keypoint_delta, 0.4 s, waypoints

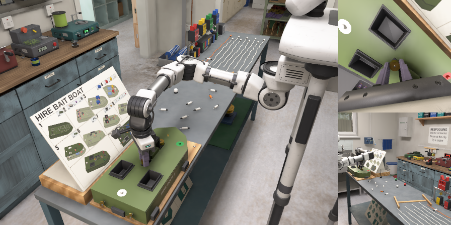R -101 691 750, 0 100 0, -42 1 91, 26. Base. Camera 790, -1 55 84, 100 2 0

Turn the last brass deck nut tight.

R500500499515500505485500496 B500500500
